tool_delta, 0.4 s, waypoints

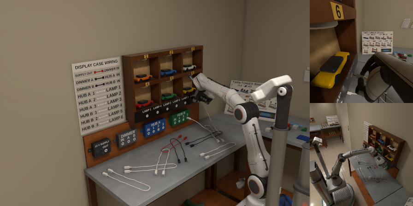R 282 611 1855, -34 84 43, 81 2 59, 0, tips 25 52 154, 26 81 157, 9 64 88, -15 62 79, -32 60 72. Base. Camera 835, -1 31 95, 100 4 0

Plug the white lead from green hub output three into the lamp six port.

R505499508501499500500t501508497i501492496m500500500r500500499l501500500
